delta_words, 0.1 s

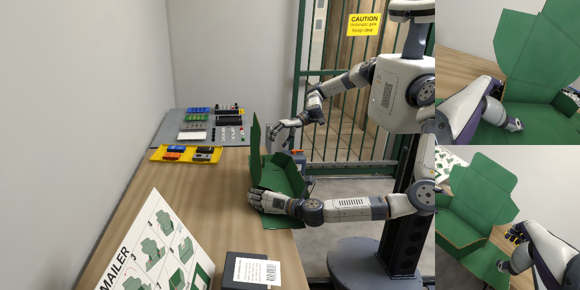R 267 571 1266, -50 84 -22, -82 -53 -18, 54, tips 16 13 125, 21 81 125, 4 82 125, -13 81 122, -27 84 109. L 158 655 966, -20 41 89, 96 27 9, 86, tips 21 2 126, 21 -100 126, 4 -98 125, -12 -96 122, -27 -96 106. Base. Camera 1528, -1 42 91, 100 3 0

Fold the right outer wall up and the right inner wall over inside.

R right 24 down 36 away 13 tipnear 2 cw 4 tipleft 11 open 1t500499500i500501500m500501500r500500500l500500500 L down 4 away 1 tipaway 0 close 1t493499500i501499500m500500500r500500500l499499499 B500500500
